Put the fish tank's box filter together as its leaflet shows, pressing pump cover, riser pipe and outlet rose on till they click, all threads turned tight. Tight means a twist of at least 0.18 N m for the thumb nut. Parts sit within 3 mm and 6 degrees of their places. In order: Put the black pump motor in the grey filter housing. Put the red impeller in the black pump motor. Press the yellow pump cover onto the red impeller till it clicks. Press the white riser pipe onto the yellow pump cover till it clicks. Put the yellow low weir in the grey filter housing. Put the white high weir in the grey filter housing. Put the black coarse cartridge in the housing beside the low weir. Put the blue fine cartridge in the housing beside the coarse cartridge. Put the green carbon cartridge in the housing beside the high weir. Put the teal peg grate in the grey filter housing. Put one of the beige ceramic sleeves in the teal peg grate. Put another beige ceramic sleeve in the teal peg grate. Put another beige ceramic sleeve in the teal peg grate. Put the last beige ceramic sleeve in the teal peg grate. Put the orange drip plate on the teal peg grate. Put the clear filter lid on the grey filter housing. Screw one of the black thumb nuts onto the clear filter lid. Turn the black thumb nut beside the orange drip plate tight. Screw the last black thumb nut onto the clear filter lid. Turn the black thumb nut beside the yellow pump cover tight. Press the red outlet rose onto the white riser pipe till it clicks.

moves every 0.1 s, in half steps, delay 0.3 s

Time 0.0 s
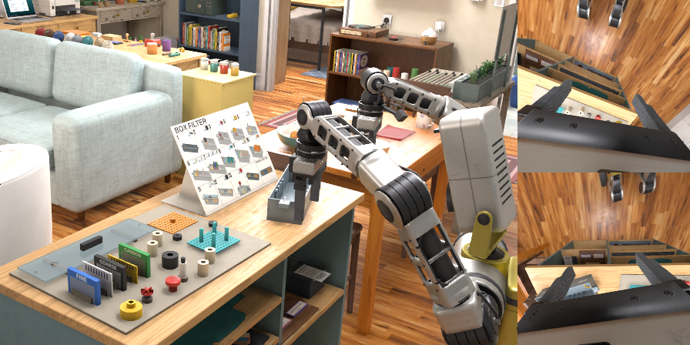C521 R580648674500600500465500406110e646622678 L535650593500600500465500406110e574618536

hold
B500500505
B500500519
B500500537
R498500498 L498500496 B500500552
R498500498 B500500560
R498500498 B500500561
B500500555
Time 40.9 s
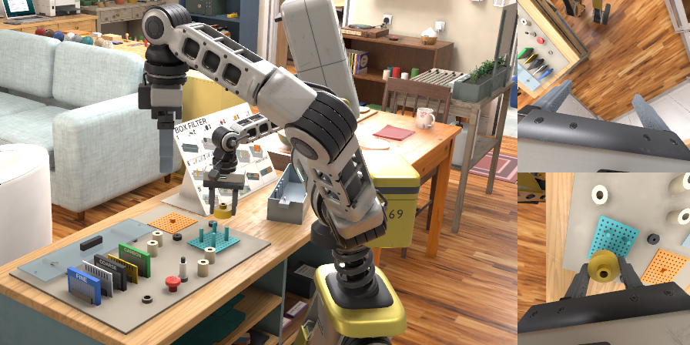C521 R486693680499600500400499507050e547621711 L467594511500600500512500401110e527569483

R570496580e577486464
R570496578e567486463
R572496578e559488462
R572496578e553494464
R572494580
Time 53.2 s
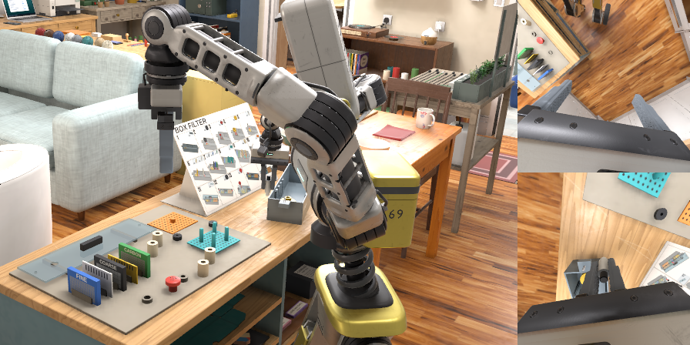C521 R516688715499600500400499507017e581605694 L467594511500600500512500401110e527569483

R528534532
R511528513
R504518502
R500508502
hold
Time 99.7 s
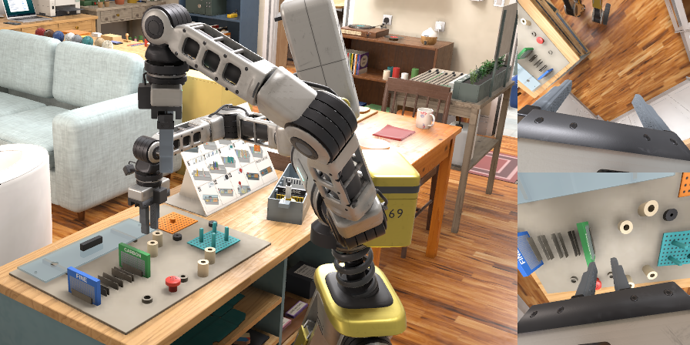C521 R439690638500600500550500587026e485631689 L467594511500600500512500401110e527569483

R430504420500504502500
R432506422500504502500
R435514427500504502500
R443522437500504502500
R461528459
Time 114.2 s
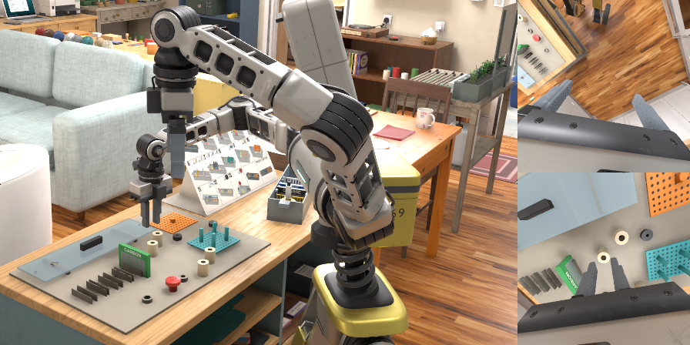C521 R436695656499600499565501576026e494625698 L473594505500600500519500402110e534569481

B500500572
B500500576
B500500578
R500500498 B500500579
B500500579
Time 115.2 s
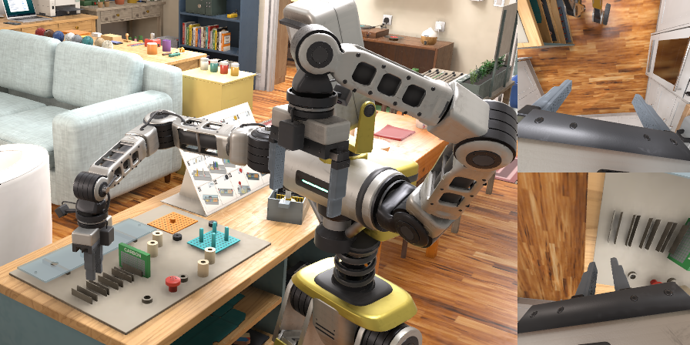C521 R415695583500600499517501598026e443625649 L525594472500600500567500426110e590569484

R500500502 B500500546
B500500537
B500500527
L498500500 B500500517
R498500502 L496500500 B499500507
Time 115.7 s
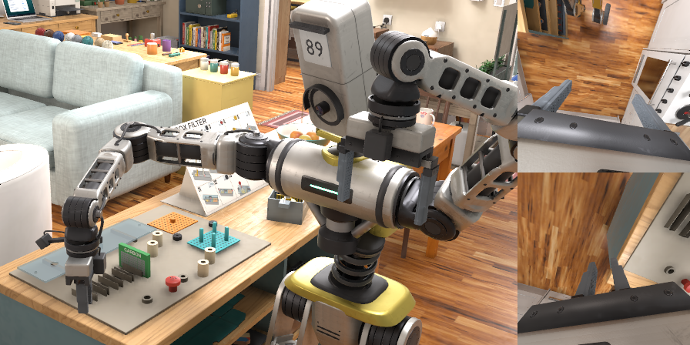C521 R419695552500600499495501600026e432625622 L551594468500600500582500442110e611569494

B491500501
B478500500
B463500500
L506496506 B451500500
B445500500
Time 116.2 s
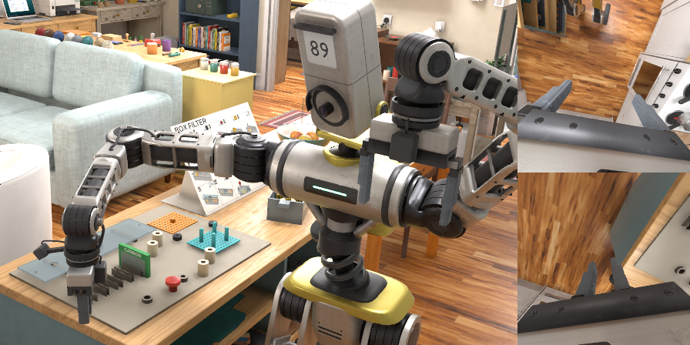C521 R421695545500600499489501599026e430625616 L557594468500600500585500447110e617569498

R502500502 B445500500
B451500500
B461500500
B475500501
B491500499
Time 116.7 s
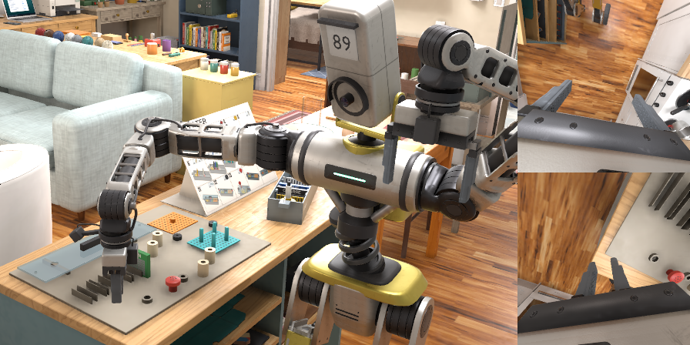C521 R435695567500600499489501599026e444625638 L571594491500600500585500447110e630569520

B500500492
B502500480
R498500502 B501500466
L500498506 B500500454
B500500444
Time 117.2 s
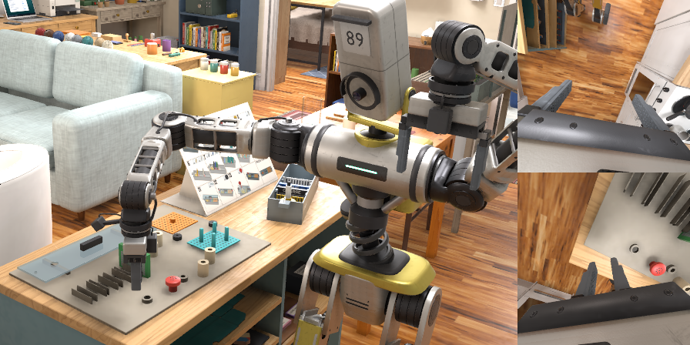C521 R441695578500600499490501600026e451625649 L576594501500600500584500446110e636569529

B499500436
R500500502 L498500500 B499500430
B500500426
B500500426
B500500428
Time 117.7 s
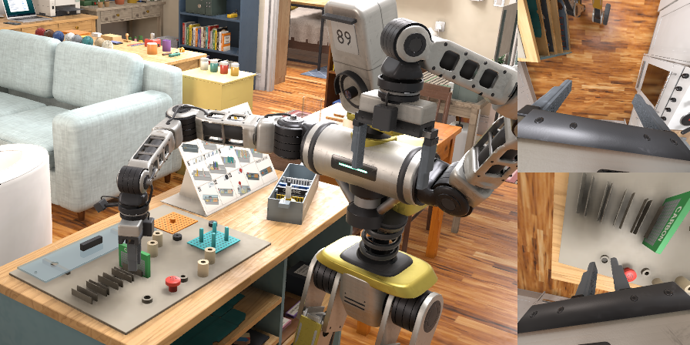C521 R436695600500600499506501600026e458625671 L558594502500600500575500434110e619569520

B500500433
B500500440
B500500449
B500500460
R500500498 L502500498 B500500473
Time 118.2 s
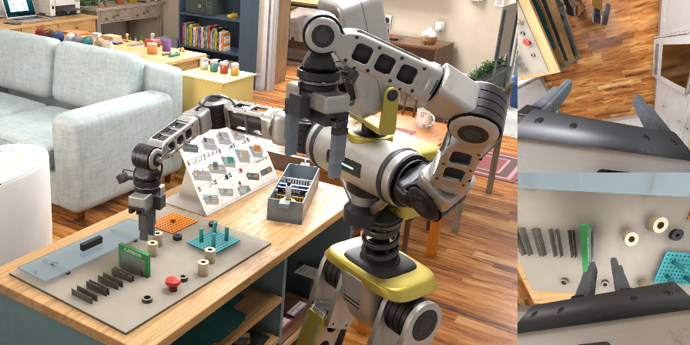C521 R438695643500600499535501594026e478625702 L525594513500600500552500415110e591569512

B500500486
R498500496 L502500496
hold
hold
L500500502
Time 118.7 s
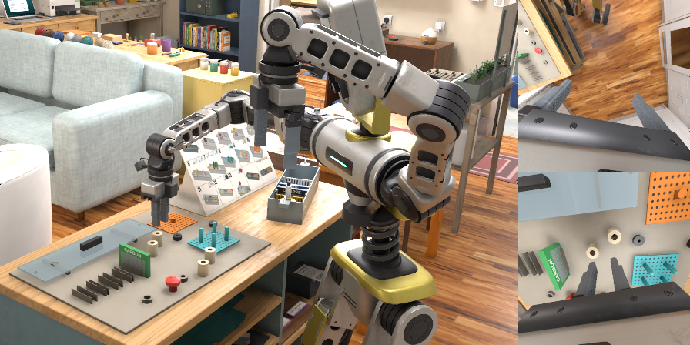C521 R443695661499600499547501588026e491625714 L512594521500600500540500408110e577569511

hold
hold
R500498498
R495484490
R488472477500502500500
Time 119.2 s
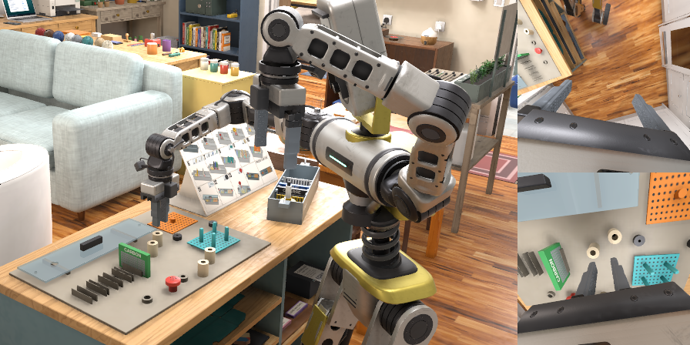C521 R443695661500600499547501588026e490625714 L512594521500600500540500408110e577569511

R479476454500506500500
R471488436500510500500
R464500423502514498500
R464508421502514498500
R468516427500508500500
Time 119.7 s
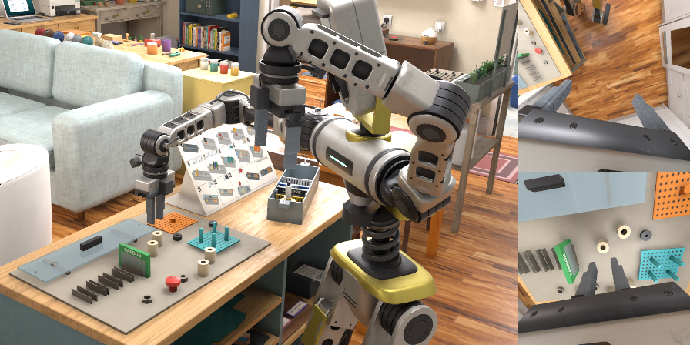C521 R439691653499600499550501587026e487625710 L512594521500600500540500408110e577569511

R473524440500504502500
R483528463
R491526483
R494516494
hold
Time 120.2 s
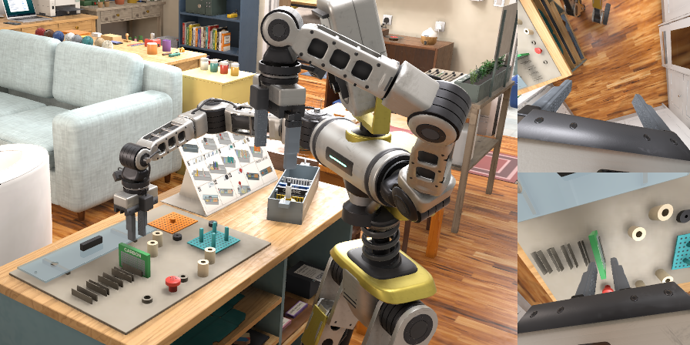C521 R431695635500600500557500582026e475627691 L512594521500600500540500408110e577569511

R500502500
hold
R500500500
hold
hold
R500512500
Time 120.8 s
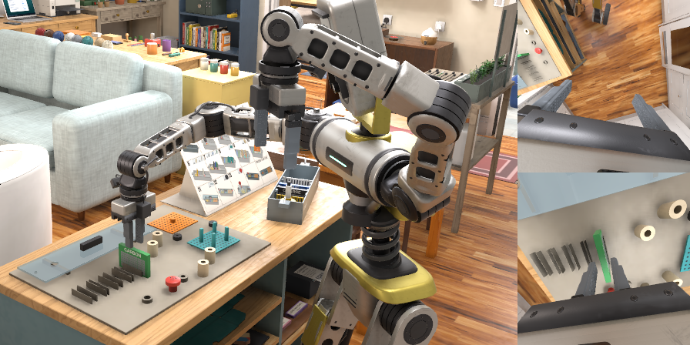C521 R430698633500600500557500582026e474628689 L512594521500600500540500408110e577569511

R498522500
R498528500
R500524500
R502520500
R500512500
R500506500
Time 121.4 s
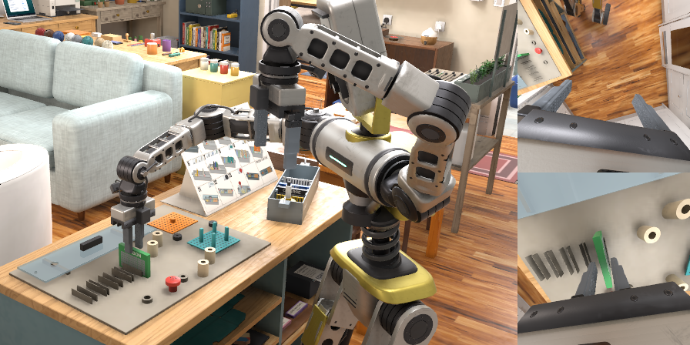C521 R430702633500600500557500582026e474630688 L512594521500600500540500408110e577569511

R500502500
R500502500500500500474
hold
hold
hold
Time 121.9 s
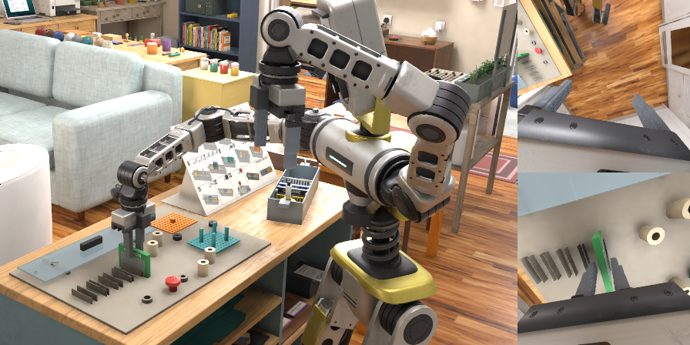C521 R430705633500600500557500582026e474631687 L512594521500600500540500408110e577569511

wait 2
R500478500
R502456502
R507432511e505466518
R516422525
R532434549500498500500
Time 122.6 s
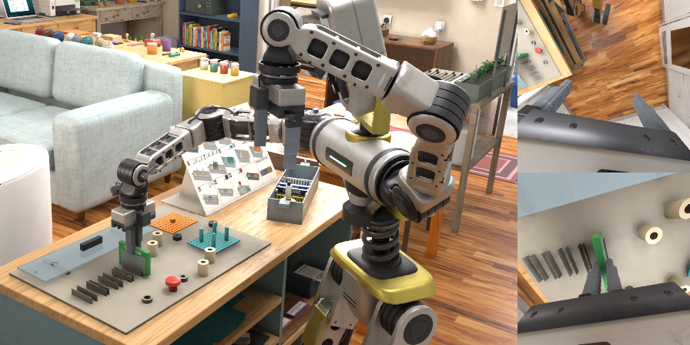C521 R430702633500600500557500582011e474631688 L512594521500600500540500408110e577569511

R549456572500494498500
R558476585500492498500
R559490587500492498500
R561496589500494498500
R561496589500494500500
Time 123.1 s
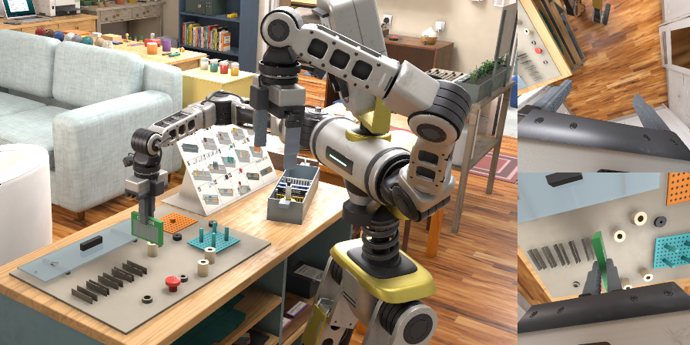C521 R438686646499600500555500584011e480623701 L512594521500600500540500408110e577568511

R559496589500494500500
R559496589500492498500
R559496589500492498500
R561496589500494500500e599510544
R561496589502494500500e606514536
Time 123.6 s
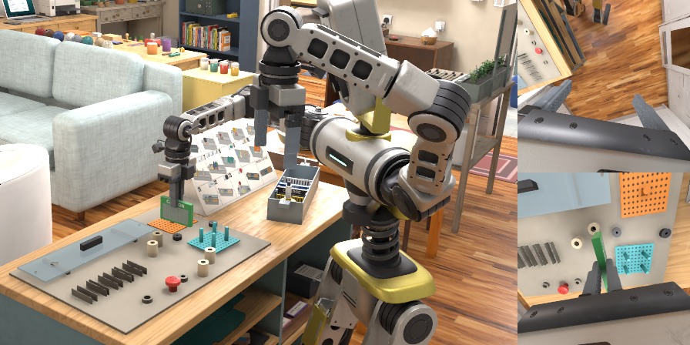C521 R455684670499600500549501587011e500624722 L512594521500600500540500408110e577568511

R559496587502494500500e604514528
R559496587500492498500
R559496589500492498500
R559496589500494500500
R559494589500494500500e597508495
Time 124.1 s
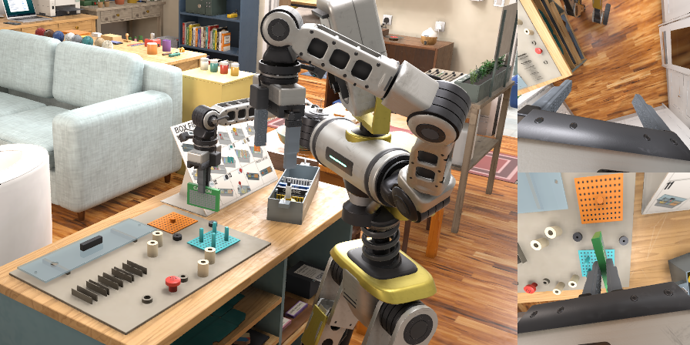C521 R471683694499600500543500590011e528626734 L512594521500600500540500408110e577569511

R559494589502494500500e589510489
R559496587502494500500e583504484
R561496587500492500500e578500480
R563496587500492498500e568500479 Le500502500
R566496583502494498500e560496479
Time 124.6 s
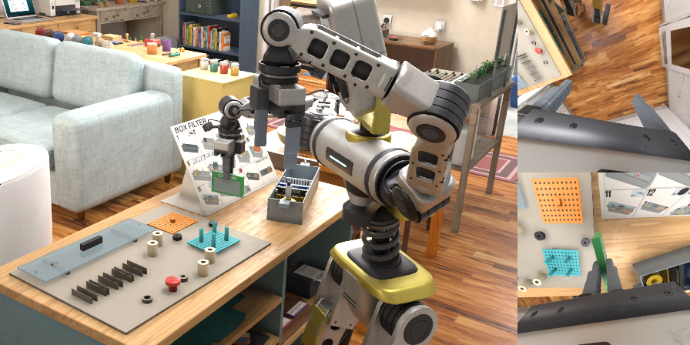C521 R487682719499600500538500593011e556628735 L512594521500600500540500408110e577569511

R564496577502494500500e552496478
R546496552e535500483
R524498526500498500500
R513500515
R513500513500498498500
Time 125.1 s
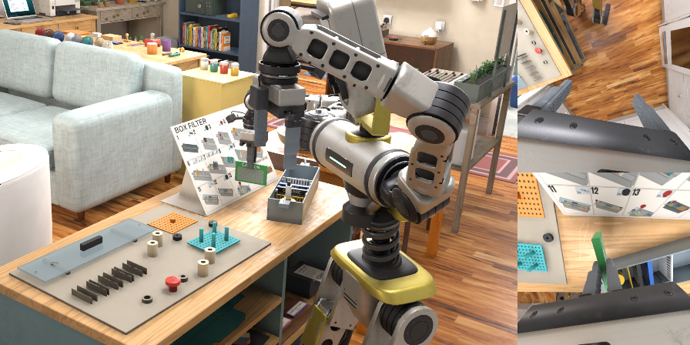C521 R503681739500600500532500595011e575628729 L512594521500600500540500408110e577569511

R515498513500498500500
R515500513500498500500e510462495 Le500500502
R513500513500496500500e500406496
R513498513500498500500e487370491
R513498509498498500500e469358484
